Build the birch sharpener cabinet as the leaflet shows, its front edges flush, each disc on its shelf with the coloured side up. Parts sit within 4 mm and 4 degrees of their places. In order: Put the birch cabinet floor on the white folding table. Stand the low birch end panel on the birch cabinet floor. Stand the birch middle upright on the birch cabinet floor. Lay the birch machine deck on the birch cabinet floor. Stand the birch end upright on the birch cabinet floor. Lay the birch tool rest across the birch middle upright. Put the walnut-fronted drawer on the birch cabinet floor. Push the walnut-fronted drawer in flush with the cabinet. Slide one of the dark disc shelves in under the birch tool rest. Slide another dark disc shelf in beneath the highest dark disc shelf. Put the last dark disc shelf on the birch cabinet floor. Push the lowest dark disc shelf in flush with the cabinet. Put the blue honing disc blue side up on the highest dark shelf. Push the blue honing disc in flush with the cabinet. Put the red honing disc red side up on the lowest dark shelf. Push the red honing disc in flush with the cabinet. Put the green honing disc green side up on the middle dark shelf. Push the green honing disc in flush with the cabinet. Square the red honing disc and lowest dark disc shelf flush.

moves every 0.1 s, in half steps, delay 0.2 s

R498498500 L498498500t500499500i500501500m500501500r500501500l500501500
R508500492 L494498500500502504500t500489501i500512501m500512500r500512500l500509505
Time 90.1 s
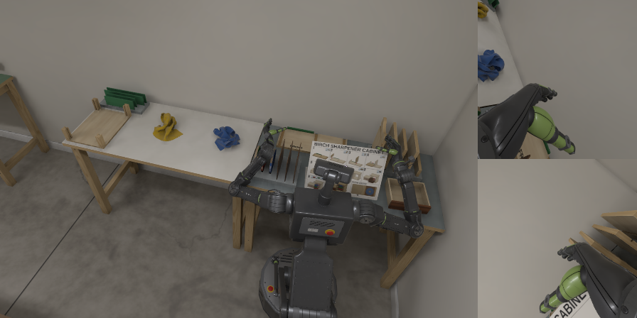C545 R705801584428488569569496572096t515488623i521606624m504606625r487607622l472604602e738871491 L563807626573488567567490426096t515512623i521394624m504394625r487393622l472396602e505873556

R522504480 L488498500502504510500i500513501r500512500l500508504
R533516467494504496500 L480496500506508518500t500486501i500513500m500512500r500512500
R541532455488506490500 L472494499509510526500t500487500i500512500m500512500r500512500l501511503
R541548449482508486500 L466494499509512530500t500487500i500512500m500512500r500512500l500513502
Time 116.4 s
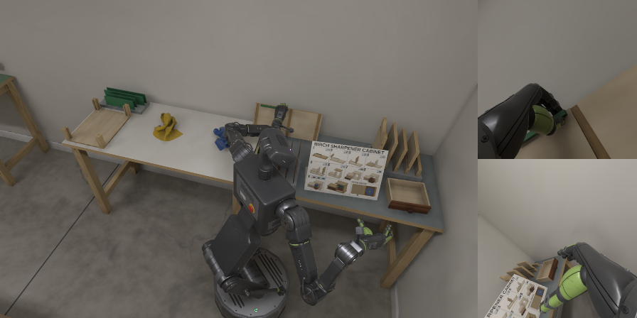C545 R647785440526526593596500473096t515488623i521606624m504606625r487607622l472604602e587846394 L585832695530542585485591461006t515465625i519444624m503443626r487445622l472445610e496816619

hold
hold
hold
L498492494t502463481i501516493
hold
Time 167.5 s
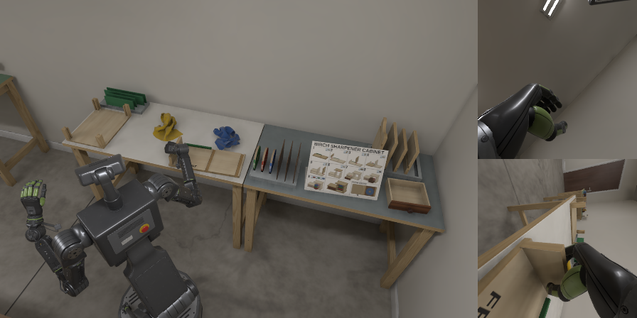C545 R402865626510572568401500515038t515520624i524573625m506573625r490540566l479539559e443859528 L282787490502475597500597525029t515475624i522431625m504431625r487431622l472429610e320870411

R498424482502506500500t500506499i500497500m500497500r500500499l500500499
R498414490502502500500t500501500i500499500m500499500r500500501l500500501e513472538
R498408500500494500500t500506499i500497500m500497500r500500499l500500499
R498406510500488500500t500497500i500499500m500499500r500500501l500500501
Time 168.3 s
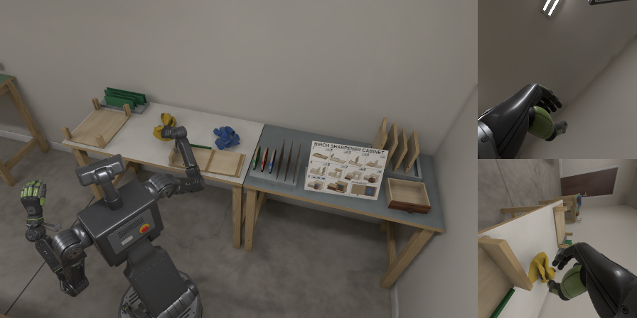C545 R402828628505571570400500507031t515524624i524570625m506570625r490540566l478539560e447843548 L282787490502475597500597525029t515475624i522431625m504431625r487431622l472429610e320870411

R496402522500478500500
R496404524500476502500e499416548
R499406526500474502500e493412544
R499416528502474500500
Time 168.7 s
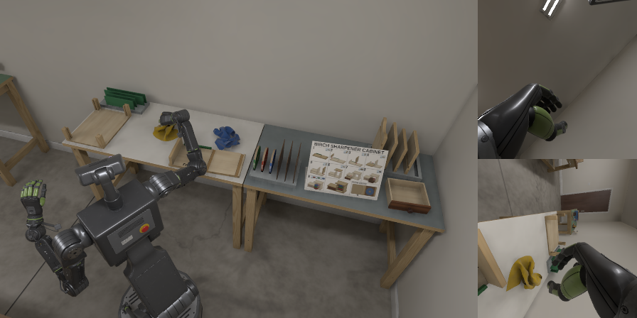C545 R401809633494572570400500492032t515524624i524570625m506570625r490540566l478539560e449829557 L282787490502475597500597525029t515475624i522431625m504431625r487431622l472429610e320870411

R499426528502476500500e493414530
R500444524500478500500e484430524
R502460518500484502500
R500476510502490502500
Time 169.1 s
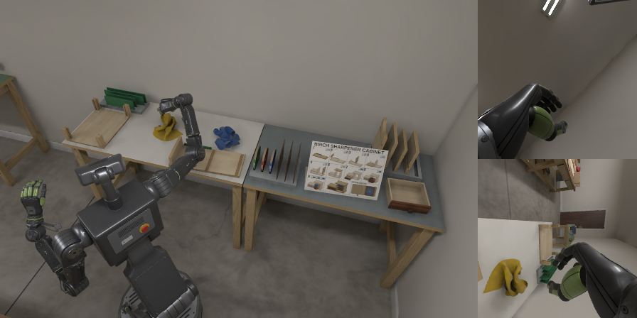C545 R401792639481572567404500473032t515524624i524570625m506570625r490540566l478539560e447810565 L282787490502475597500597525029t515475624i522431625m504431625r487431622l472429610e320870411

R500490502502496500500
R500496496
hold
hold
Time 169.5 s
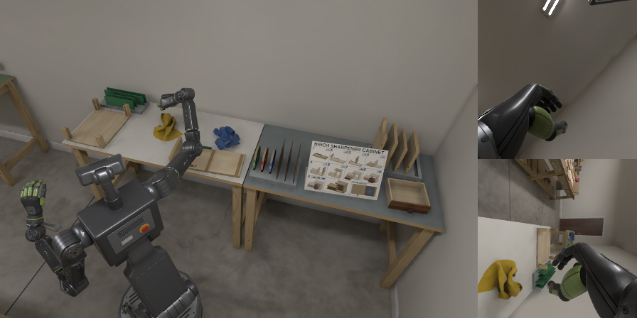C545 R401789642476571566406500467032t515524624i524570625m506570625r490540566l478539560e444803568 L282787491502475597500597525029t515475624i522431625m504431625r487431622l472429610e320870411

hold
hold
B499497499
B498494497
B498490495
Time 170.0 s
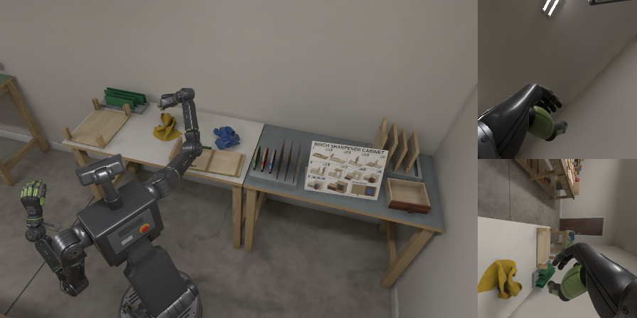C545 R401788641477571566406500467032t515524624i524570625m506570625r490540566l478539560e444803568 L282787490502475597500597525029t515475624i522431625m504431625r487431622l472429610e320870411

B497486494
B495482492
B494479490
B493475488
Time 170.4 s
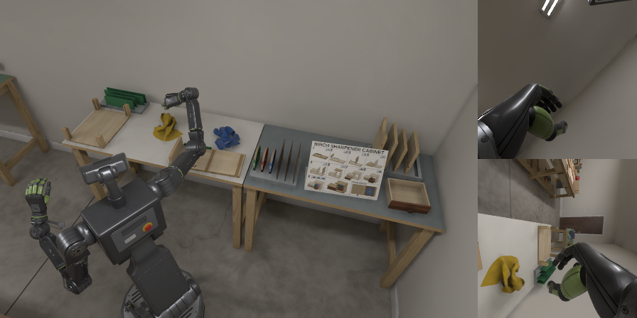C545 R408788644478571567405500468032t515524624i524570625m506570625r490540566l478539560e449803570 L287787495503475597500597525029t515475624i522431625m504431625r487431622l472429610e323870414

B492472487
B492469485
B491465483
B490462482
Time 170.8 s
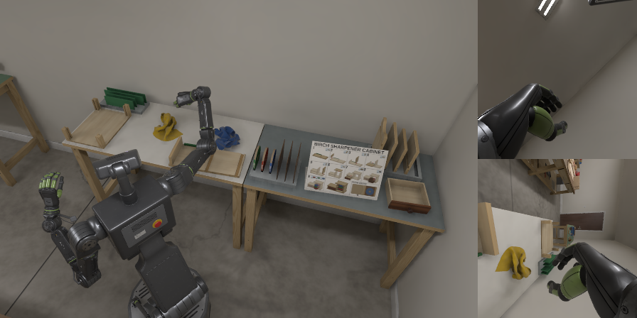C545 R426788648480571567404500472032t515524624i524570625m506570625r490540566l478539560e463803572 L299787504507475597501597525029t515475624i522431625m504431625r487431622l472429610e331870422

B489459481
B488457480
B487454478
B486451477
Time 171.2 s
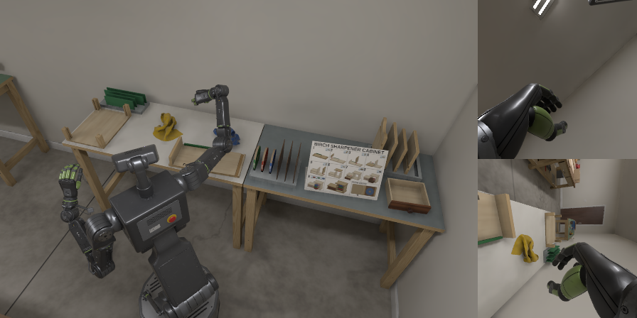C545 R453788654484571568403500478032t515524624i524570625m506570625r490540566l478539560e484803576 L318787517512475596503597525029t515475624i522431625m504431625r487431622l472429610e345870433

B486449476
B485447475
B484445474
B484443473
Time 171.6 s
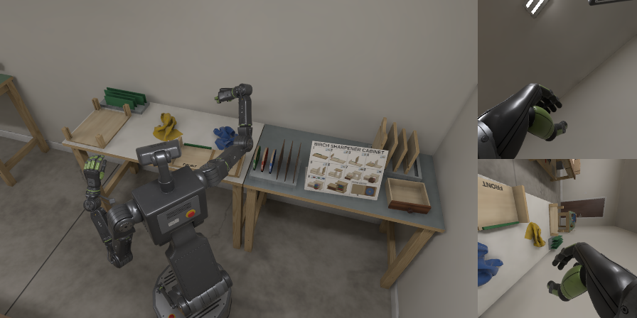C545 R492788660490571569401500486032t515524624i524570625m506570625r490540566l478539560e521803580 L347787534520475595505597525029t515475624i522431625m504431625r487431622l472429610e368870450

B484442472
B483440472
B482439472
B482439471
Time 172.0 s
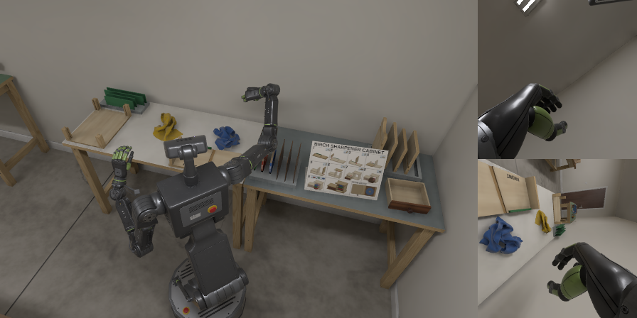C545 R528788662495571570400500493032t515524624i524570625m506570625r490540566l478539560e546803580 L374787548527475593506597524029t515475624i522431625m504431625r487431622l472429610e386870460

B482438470
R498496496 B482437470
B482437470
B482437470
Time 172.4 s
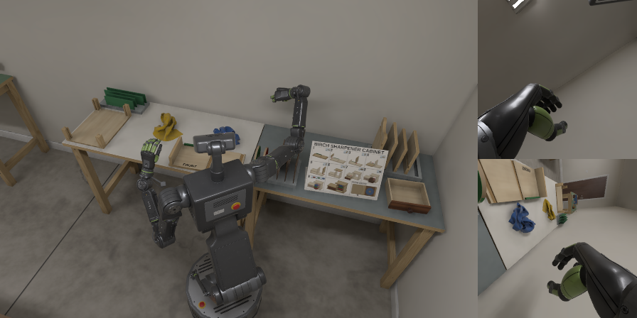C545 R572788661501571570400500502032t515524624i524570625m506570625r490540566l478539560e582803578 L408787561535475590509597524029t515475624i522431625m504431625r487431622l472429610e412870473

B483438471
B483438471
B482438471
B483440471
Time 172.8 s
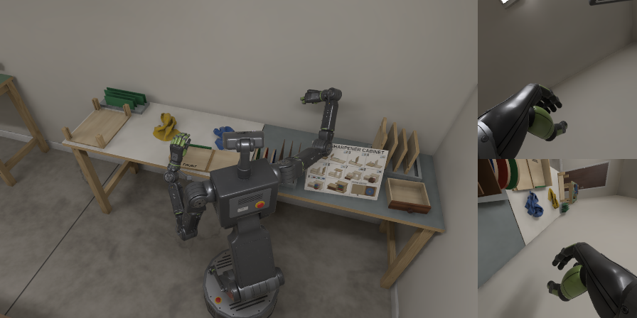C545 R616789657507571570401500511032t515524624i524570625m506570625r490540566l478539560e619803573 L444787572543475587511597523029t515475624i522431625m504431625r487431622l472429610e440870483

B483441472
B483442473
B484444474
B485445474
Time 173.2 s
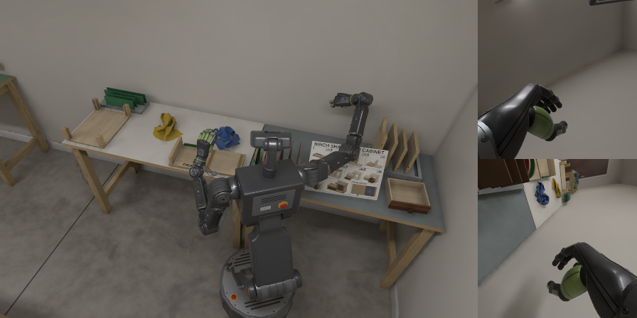C545 R658788648514571569402500520032t515524624i524570625m506570625r490540566l478539560e653803564 L479787579551475582513597522029t515475624i522431625m504431625r487431622l472429610e467870491

B485447475
B486449476
B487452477
B487455478
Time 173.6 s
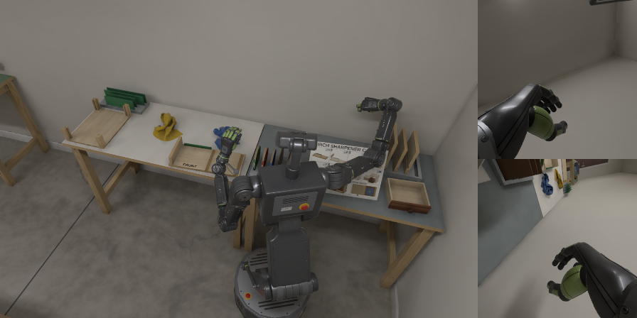C545 R695789638519571568404500527032t515524624i524570625m506570625r490540566l478539560e684803554 L511787583557475578514597521029t515475624i522431625m504431625r487431622l472429610e493870496

B488457480
B489460481
B490463483
B491466484
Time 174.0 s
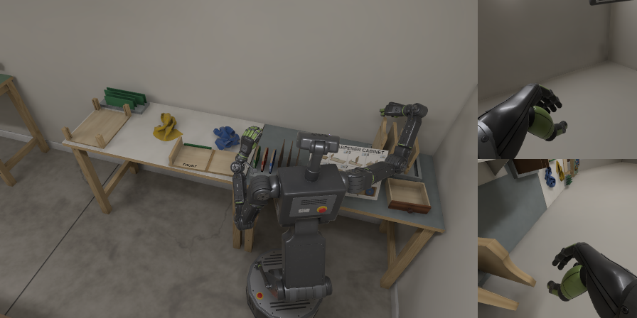C545 R725788627523571566406500534032t515524624i524570625m506570625r490540566l478539560e709803544 L537787584562475574516597520029t515475624i522431625m504431625r487431622l472429610e514870499

B492470486
B493473487
B494476489
B494480490
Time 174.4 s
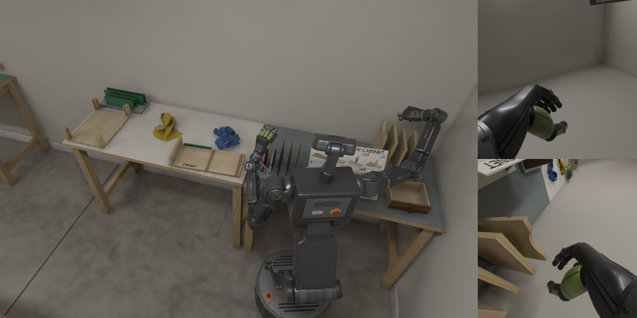C545 R746789618526571565408500538032t515524624i524570625m506570625r490540566l478539560e727803535 L557787584566475571516597519029t515475624i522431625m504431625r487431622l472429610e530870500

B495483492
B497487494
B498491496
B499495498
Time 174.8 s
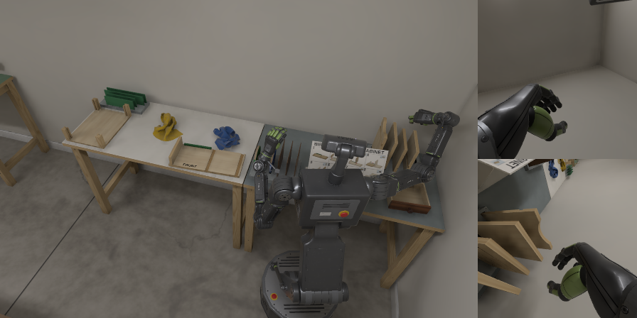C545 R758788611528571564409500541032t515524624i524570625m506570625r490540566l478539560e738803529 L568787583568475569517597518029t515475624i522431625m504431625r487431622l472429610e540870500

hold
hold
hold
hold
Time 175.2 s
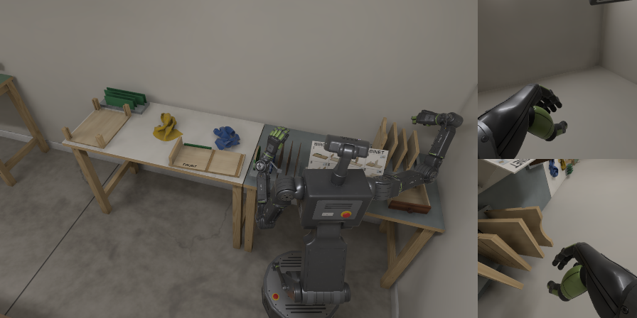C545 R761788611529571564409500541032t515524624i524570625m506570625r490540566l478539560e741803528 L570787583568475569517597518029t515475624i522431625m504431625r487431622l472429610e543870500

hold
R504516494500498500500
R510538492500496500500
R518562490500490498500
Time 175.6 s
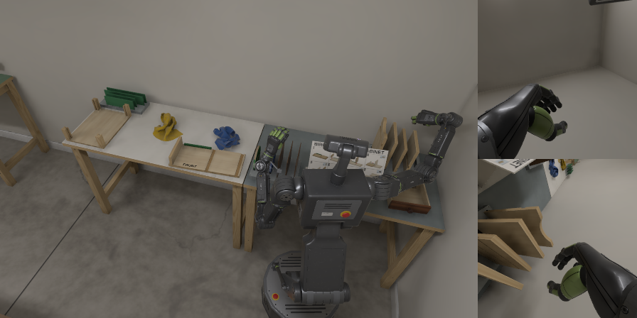C545 R761789610528571564409499541032t515524624i524570625m506570625r490540566l478539560e741803528 L570787583568475569517597518029t515475624i522431625m504431625r487431622l472429610e543870500

R522580488502486498500
R524586488502486500500
R524584488500486500500
R518566490500490500500
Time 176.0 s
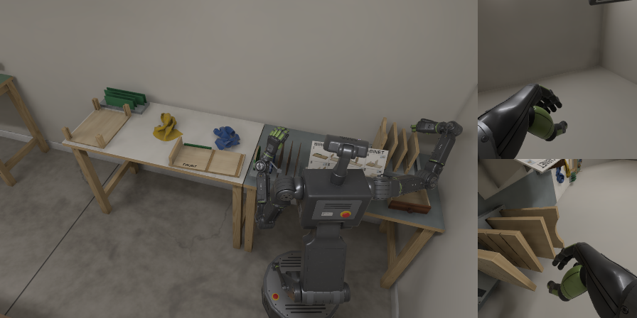C545 R765804609524570567406500534032t515524624i524570625m506570625r490540566l478539560e742809522 L570787583568475569517597518029t515475624i522431625m504431625r487431622l472429610e543870500

R510544492500494500500e496518498
R502520494
R498504496
hold
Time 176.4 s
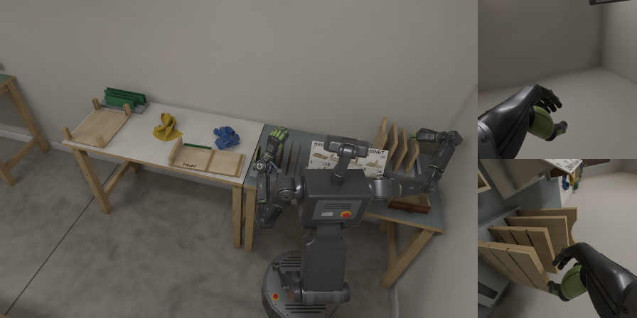C545 R769818607519570569404499527032t515524624i524570625m506570625r490540566l478539560e742814520 L570787583568475569517597518029t515475624i522431625m504431625r487431622l472429610e543870500

hold
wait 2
R502514504500500498500
R504532512
R504544518
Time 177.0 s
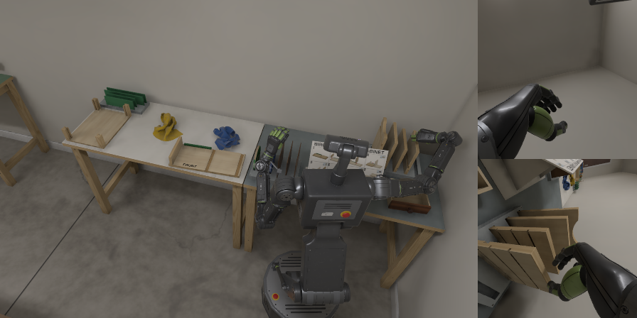C545 R769818607519570569404499528032t515524624i524570625m506570625r490540566l478539560e742815520 L570787583568475569517597518029t515475624i522431625m504431625r487431622l472429610e543870500

R506544522500502500500
R504538518
R502530512
R500516504
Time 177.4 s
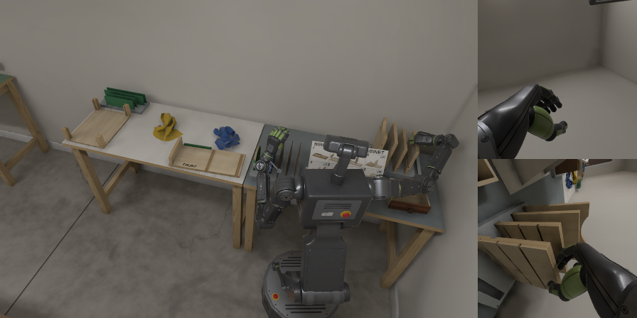C545 R770827611520570568404500528032t515524624i524570625m506570625r490540566l478539560e740817522 L570787583568475569517597518029t515475624i522431625m504431625r487431622l472429610e543870500

R498502500
hold
hold
hold
hold
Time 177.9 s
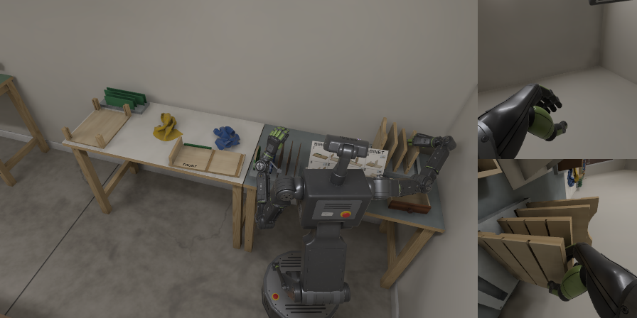C545 R771832613520570568404500528032t515524624i524570625m506570625r490540566l478539560e739818523 L570787583568475569517597518029t515475624i522431625m504431625r487431622l472429610e543870500

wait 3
Rt500504500i500496500m500496500
hold
Ri500496500m500496500
Rt500503500i500496500m500496500
Ri500496500m500496500
Rt500502500i500496500m500496500
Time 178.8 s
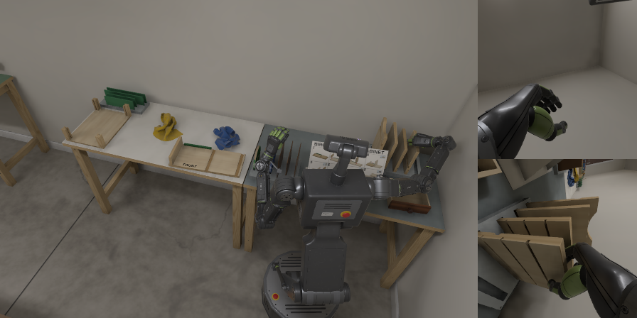C545 R771832613520570568404500528024t515527624i524567625m506566625r490540566l478539560e739818523 L570787583568475569517597518029t515475624i522431625m504431625r487431622l472429610e543870500

Rt500503500i500495500m500496500
Ri500495500m500496500
Rt499503500i500495500m500496500
Rt500504499i499498499m500499499
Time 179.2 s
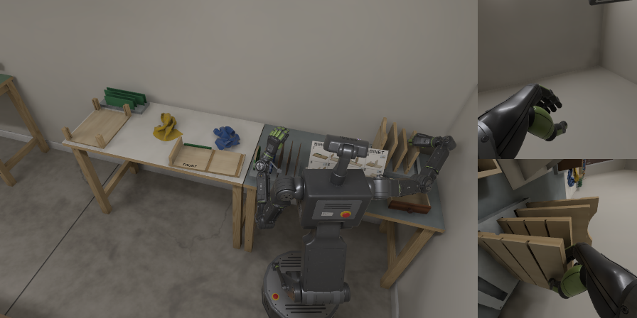C545 R771832613520570568404500528017t516530624i524562625m506562625r490540566l478539560e739818523 L570787583568475569517597518029t515475624i522431625m504431625r487431622l472429610e543870500

R498496498t501514496i499495498m500495498r500500497l501501498
Rt502523492i498491496m500491496
Rt502524491i498489496m499490495r500500497l501500497
Rt502524491i498487495m499488494r500500497l500500497
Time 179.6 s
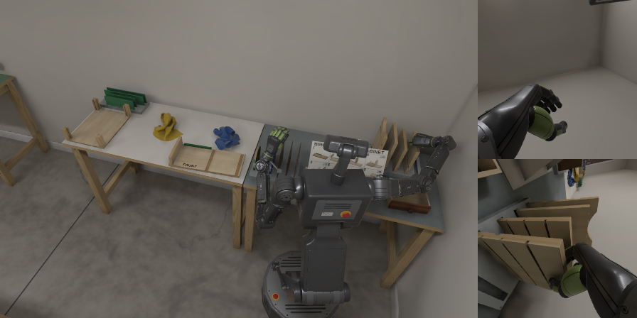C545 R771832613520570568404500528014t516531624i524560625m506560625r490540565l479539559e739818523 L570787583568475569517597518029t515475624i522431625m504431625r487431622l472429610e543870500

Rr500500497
Rm500488495r500500497l500500498
Rr500500497l501501498
R498486496
R498466496r500501497l500501498
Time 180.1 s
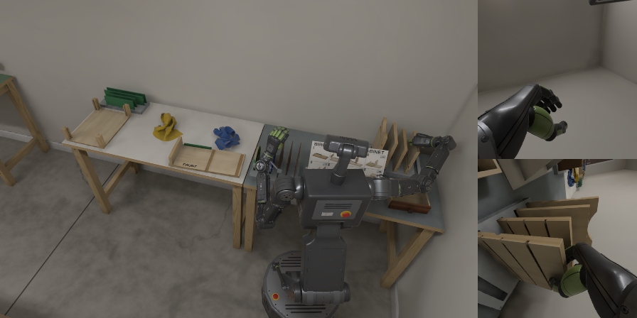C545 R771831613520570568404500528013t516532624i524559625m507559625r490540560l479540554e739818523 L570787583568475569517597518029t515475624i522431625m504431625r487431622l472429610e543870500

R498444496
R496432496
R496418496r499501499l500501498e500460524
R498400496e497448532
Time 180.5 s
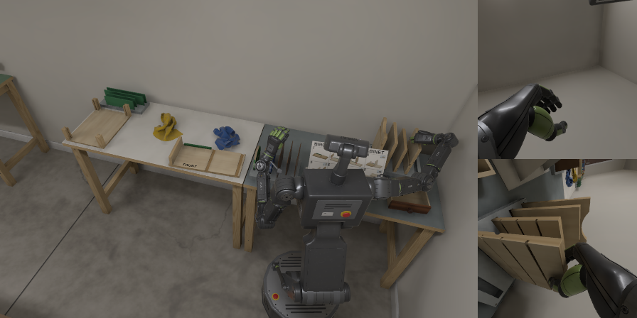C545 R771824613520570568404500528013t516532624i524559625m507559625r490541557l479541553e740815524 L570787583568475569517597518029t515475624i522431625m504431625r487431622l472429610e543870500

R498390498
R496388500r500502499
R490386502
R484386502502502500500
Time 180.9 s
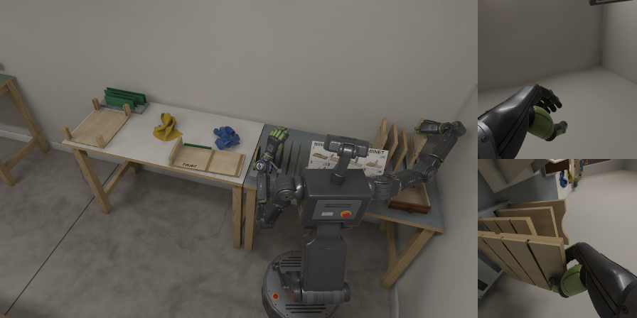C545 R771804613520571568404500528013t516532624i524559625m507559625r490542557l478542551e740804530 L570787583568475569517597518029t515475624i522431625m504431625r487431622l472429610e543870500

R478386504502506502500
R470388509504510502500
R458394509506516504500
R448402509506522506500
